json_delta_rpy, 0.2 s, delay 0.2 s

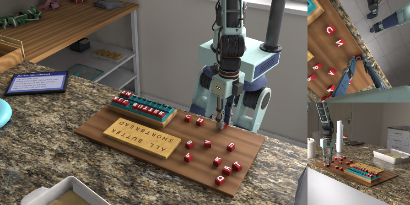R 362 218 42, 0 0 -100, -100 8 0, 24. Base. Camera 1244 753 785, -59 -59 -55, -70 72 -2

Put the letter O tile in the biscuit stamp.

{"arm": {"position": {"x": 0.0, "y": -0.5, "z": 2.5}, "grip": 0.13}}
